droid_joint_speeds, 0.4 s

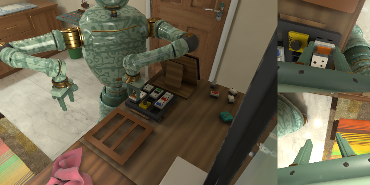R joints 114 78 -103 135 -124 104 148, 381 -319 111, 0 0 -100, 83 -56 0, 57. L joints 110 15 -102 114 -117 93 -164, 404 15 86, 0 0 -100, -82 -58 0, 45. Torso joints 214. Base. Camera 1133 -191 740, -73 24 -64, 31 95 -1

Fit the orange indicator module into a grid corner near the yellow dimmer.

[0.00, 0.00, 0.00, 0.00, 0.00, 0.00, 0.00, 0.48, -0.02, -0.02, -0.03, -0.03, -0.01, 0.00, 0.00, 0.68, 0.000, 0.000, 0.000, 0.000]
